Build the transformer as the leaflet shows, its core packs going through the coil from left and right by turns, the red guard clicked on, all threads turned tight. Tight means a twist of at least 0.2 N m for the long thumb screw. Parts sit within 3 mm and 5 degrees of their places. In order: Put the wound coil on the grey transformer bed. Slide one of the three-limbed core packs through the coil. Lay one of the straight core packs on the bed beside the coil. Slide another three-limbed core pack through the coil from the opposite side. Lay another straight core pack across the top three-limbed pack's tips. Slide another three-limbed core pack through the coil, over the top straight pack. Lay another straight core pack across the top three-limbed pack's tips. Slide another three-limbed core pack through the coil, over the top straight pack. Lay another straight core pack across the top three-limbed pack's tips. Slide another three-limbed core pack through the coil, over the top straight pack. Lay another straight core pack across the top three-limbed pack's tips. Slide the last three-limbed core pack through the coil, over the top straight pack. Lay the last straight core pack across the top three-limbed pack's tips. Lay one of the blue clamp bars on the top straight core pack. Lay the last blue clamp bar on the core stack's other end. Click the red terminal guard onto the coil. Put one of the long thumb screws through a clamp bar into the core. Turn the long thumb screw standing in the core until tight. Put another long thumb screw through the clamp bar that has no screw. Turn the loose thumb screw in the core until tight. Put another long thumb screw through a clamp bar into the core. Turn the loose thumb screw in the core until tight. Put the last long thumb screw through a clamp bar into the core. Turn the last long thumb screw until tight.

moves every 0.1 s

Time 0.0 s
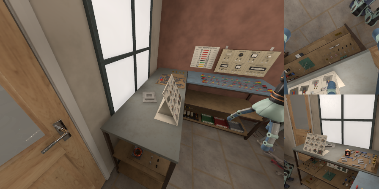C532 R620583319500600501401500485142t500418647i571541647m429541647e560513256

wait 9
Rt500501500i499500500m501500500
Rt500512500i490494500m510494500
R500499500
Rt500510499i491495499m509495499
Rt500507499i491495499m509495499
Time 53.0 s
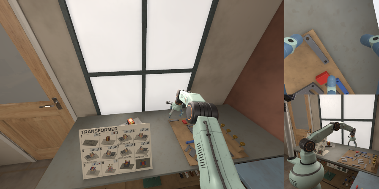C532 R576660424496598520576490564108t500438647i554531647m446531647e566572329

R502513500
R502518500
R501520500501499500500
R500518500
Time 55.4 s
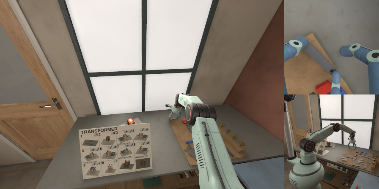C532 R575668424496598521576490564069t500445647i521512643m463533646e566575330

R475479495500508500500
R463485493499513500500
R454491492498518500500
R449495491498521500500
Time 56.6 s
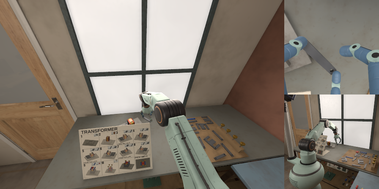C532 R511660410516598514594489468069t500445647i521512643m464533646e529566325

R450501491502521499500
R453505490502518499500
R461509490502513499500
R470512491501509500500
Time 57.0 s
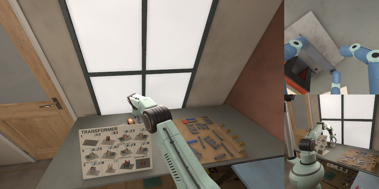C532 R492662405520597512583489446069t500445647i521512643m464533646e517574324

R481513493501505500500
R489512495
R494507497500500501500
hold
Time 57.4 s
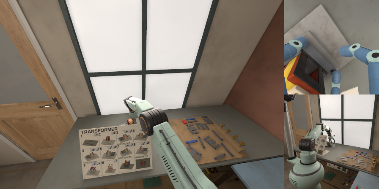C532 R488667403521597512582490443069t500445647i521512643m464533646e513578323

hold
hold
hold
R499500499501501499500
R498501497502501498500
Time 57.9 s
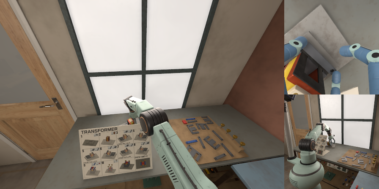C532 R487666403521597512581490443069t500445647i521512643m464533646e513578323

R497501496502501498500
R497501496502501499500
R497501497
R498501499
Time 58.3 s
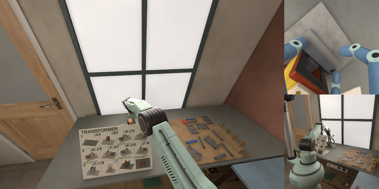C532 R486667402523596515580490441069t500445647i521512643m464533646e512576322

hold
hold
hold
R499500499500501499500
R499501499501501499500
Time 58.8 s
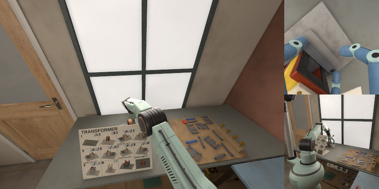C532 R486667402523596515580490441069t500445647i521512643m464533646e512576322

R499502499501500499500
R499501499i501500500m515482496
R499501499t500511499i508504502m509486498
Rt500501500i522512504m496493500
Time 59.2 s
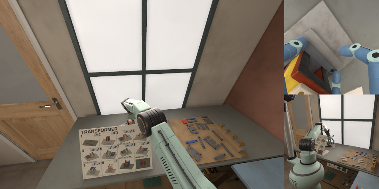C532 R486668401524596515580489441070t500446647i522513643m464534646e511576321

Rt500493500i530518504m485499501
Rt500492500i525515502m483500500
Rt500492500m483501500
Rt500497500m487500499
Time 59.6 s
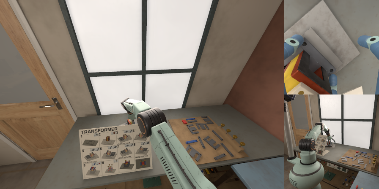C532 R485668401524596515580489441105t500438647i551530647m448532647e511576321

Rm496499500
Rt500501500m501499500
Rm503499500
hold
R500498500m502500500
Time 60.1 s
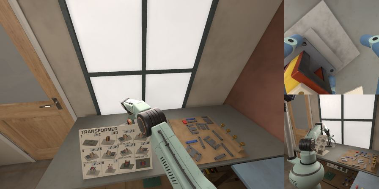C532 R485668401524596515580489441108t500438647i553531647m445531646e511576321

R500496500m501500500
R500493500
R500490500
R500487500
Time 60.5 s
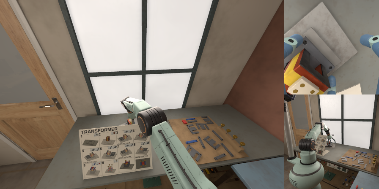C532 R485664401524596515580489441108t500438647i553531647m446531646e511575321

R500487500
R500492500
hold
R500500500
hold
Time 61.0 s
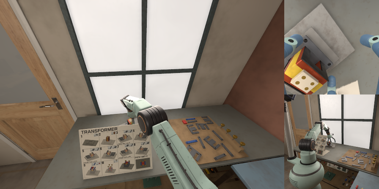C532 R486661401524596515580489441108t500438647i553531647m446531646e512573320

R501499500
R503492500
R507485501
R518484501500499500500
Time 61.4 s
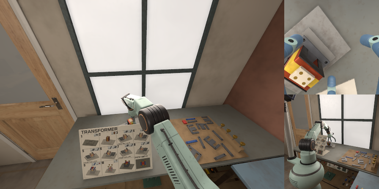C532 R488657402524596516580489441108t500438647i553531647m446531646e513570320

R530488502
R541493503499498500500
R548498504
R550501504499498501500
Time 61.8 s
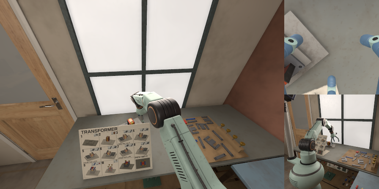C532 R506655403523596515582489443108t500438647i553531647m446531646e522562320

R553502503499497501500
R554502501499496500500
R552501499499496500500
R550502492499497500500
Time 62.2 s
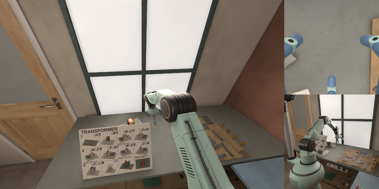C532 R530656404522596515585489448108t500438647i553531647m446531646e534555320

R550503484498497500500
R546502476498496501500
R542501470499496501500
R540502464499496500500
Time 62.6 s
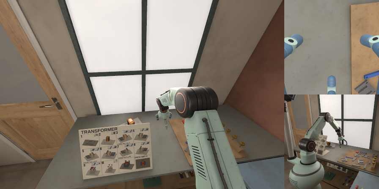C532 R550657393520597515588489453108t500438647i553531647m446531646e545545315

R537502462499496500500
R537502462499497501500
R537502461498497501500
R536502461498497500500
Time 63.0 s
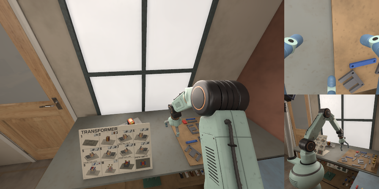C532 R567658376518597515590490459108t500438647i553531647m446531646e553536307

R536502462498497500500
R536503462498497500500
R536503462499497500500
R534502463499497501500
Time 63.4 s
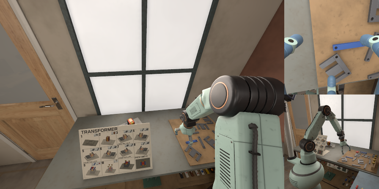C532 R583659359517598514592490463108t500438647i553531647m446531646e561529299

R532501467499497501500
R527502472
R522502476499499500500
R516501483
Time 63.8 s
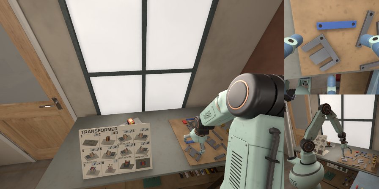C532 R595660348515598514594490466108t500438647i553531647m446531646e568526294

R512500488
R507500493
hold
hold
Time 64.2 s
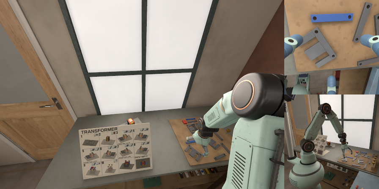C532 R597660345516598514594490466108t500438647i553531647m446531646e569526292

hold
R501507501500499500500
R502514501
R502517502
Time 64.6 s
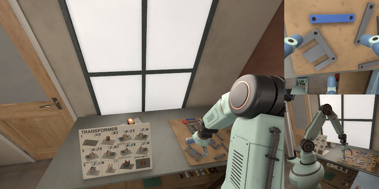C532 R598664346515598514594490467108t500438647i553531647m446531646e570527294

R501519501
R501518501500499499500
R501515501
R500511500500500500500
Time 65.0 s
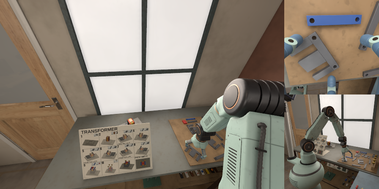C532 R598671346516598514594489468108t500438647i553531647m446531646e572532300

R500507500t500506500i496497500m506497500
R500504500t500512500i490494500m511494500
R500502500t500501500m511494500
Rt500498500i490494500m511493500
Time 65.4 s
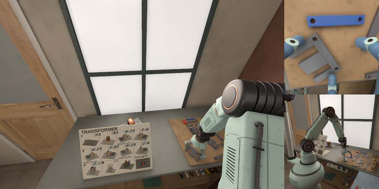C532 R598672346516598514594489467096t500441647i546526647m452530646e573533301

R501501500i490494500m510492501
Rt500501500i494496500m501498501
R500502501t500509500i495497499m506495500
R500502501i496498499m508494500
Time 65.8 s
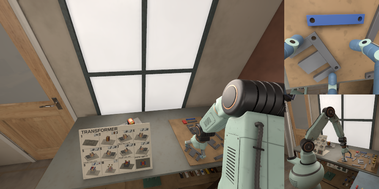C532 R598672346516598513594489467088t500440646i537521646m454529646e573533301

Rt500509501i496498499m509492500
Rt500509500i496498499m510491499
Rt500510500i496498499m512490499
Rt500510500i496498499m513489499
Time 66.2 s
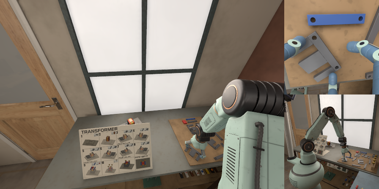C532 R598672346516598513594490467083t500443646i533519645m455529646e573533301

Rt500509500i496498499m514489498
Rt500509500i496498499m514488498
Rt500510500i496497499m515487498
Rt500511500i496497499m515486498
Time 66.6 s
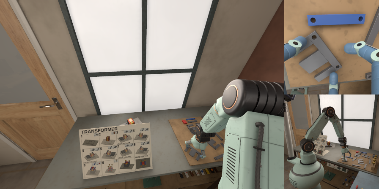C532 R598672346515598514594490467077t500445646i528516644m457530646e573533301

Rt500512500i496498499m517485497
R502501501t500513500i496498499m518484497
hold
hold
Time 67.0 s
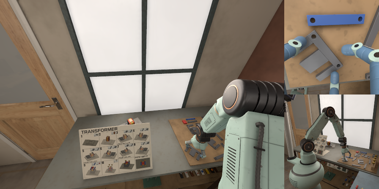C532 R598672346515598514594490467073t500445646i524514643m460531646e573533301

R501501501
hold
R501500501
R501495501
R499488502
R494480505
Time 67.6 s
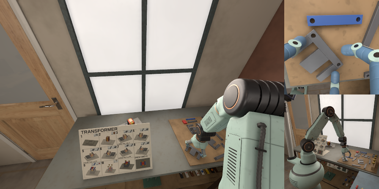C532 R598670346516598514594490467072t500444646i523514643m462531647e572532299

R487476508
R476478516500501500500
R466484523500502500500
R458491528500503500500
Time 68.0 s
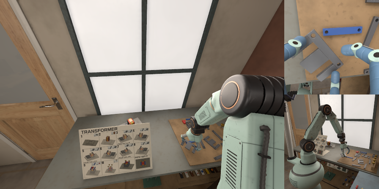C532 R588661353516598514593489466072t500444646i523514643m463531647e565528297

R455495531500503501500
R453497531500503501500
R453498531500504501500
R454498531500504501500
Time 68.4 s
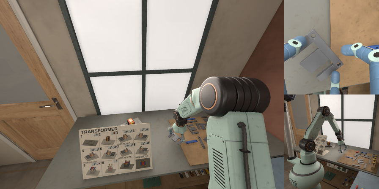C532 R567660366517598512591489461072t500444646i523514643m463531647e555532302

R453498531500504501500
R453498531501504501500
R454497531501504500500
R454497531500503500500
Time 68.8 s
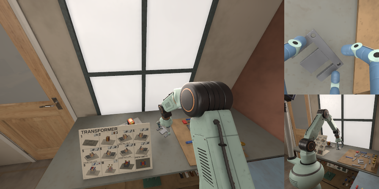C532 R548659378517598512589490456072t500444646i523514643m463531647e544538309

R453497531500503501500
R454498531501504501500
R454498531501504501500
R453497531501503501500
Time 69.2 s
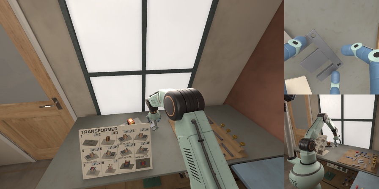C532 R527658391518598511586490451072t500444647i523514643m463531647e534549316

R453498531501503501500
R455500528501503501500
R457502525500503501500
R462507518
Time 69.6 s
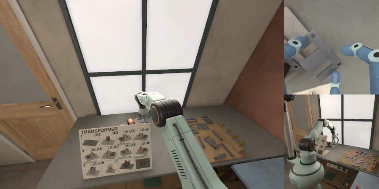C532 R504658405517598509584490446072t500444647i523514643m463531647e524566323

R470512511501501500500
R479512504
R487511499
R494507498
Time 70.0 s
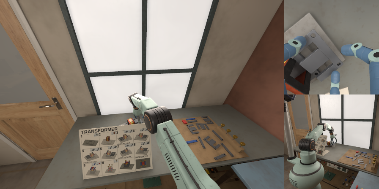C532 R494664407518598510583490445072t500444647i523514643m463531647e518577325

hold
hold
hold
hold
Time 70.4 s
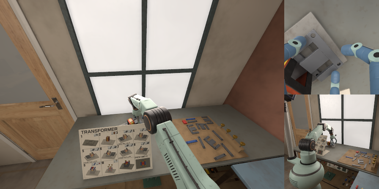C532 R494665407518598510583491445072t500444647i523514643m463531647e518578325

R499499499501500500500
R498500497502501499500
R497500497503501498500
R497500497503501497500
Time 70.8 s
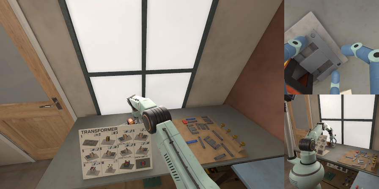C532 R493665406520597513582491444072t500444647i523514643m463531647e517576324

R497499497503501498500
R497499497502501498500
R497499497
R496500497
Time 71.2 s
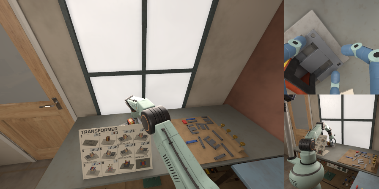C532 R492665405523596515581490443072t500444647i523514643m463531647e515574323

R495500497
R495499497
R496499497
R496499497
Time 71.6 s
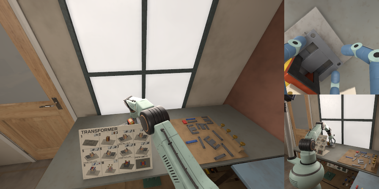C532 R490665403523596515581490443072t500444647i523514643m463531647e514574322

R496500497
R496499497
R495499497
R495499497
